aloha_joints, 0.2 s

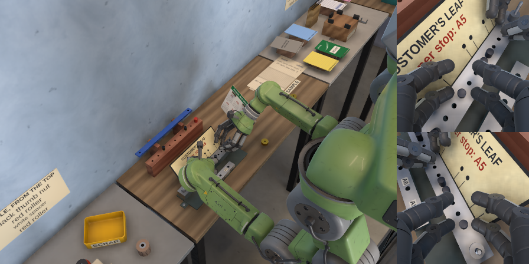R joints 7 -25 71 48 72 -96 45, 536 -87 61, 30 64 -71, 90 -43 0, 19, tips 18 -17 147, 18 18 147, -18 18 147, -18 -18 147. L joints -4 -27 62 63 61 -84 58, 536 26 61, 39 -59 -70, -83 -55 0, 19, tips 18 18 147, 18 -18 147, -18 -18 146, -18 18 146. Torso joints 763. Base. Camera 20 602 1078, 46 -50 -74, -77 -64 -5
[-0.064, -0.469, 1.076, 1.104, 1.065, -1.466, 1.006, 0.15, 0.018, 0.018, 0.147, 0.018, -0.018, 0.147, -0.018, -0.018, 0.146, -0.018, 0.018, 0.146, 0.130, -0.438, 1.231, 0.846, 1.260, -1.676, 0.777, 0.15, 0.018, -0.017, 0.147, 0.018, 0.018, 0.147, -0.018, 0.018, 0.147, -0.018, -0.018, 0.147, 0.763, 0.000, 0.000, 0.000]

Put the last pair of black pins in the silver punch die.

[-0.063, -0.472, 1.084, 1.107, 1.067, -1.475, 1.014, 0.16, 0.018, 0.018, 0.147, 0.018, -0.018, 0.147, -0.018, -0.018, 0.147, -0.018, 0.018, 0.146, 0.130, -0.443, 1.242, 0.850, 1.263, -1.684, 0.788, 0.16, 0.018, -0.018, 0.147, 0.018, 0.018, 0.147, -0.018, 0.018, 0.147, -0.018, -0.018, 0.147, 0.763, 0.000, 0.000, 0.000]
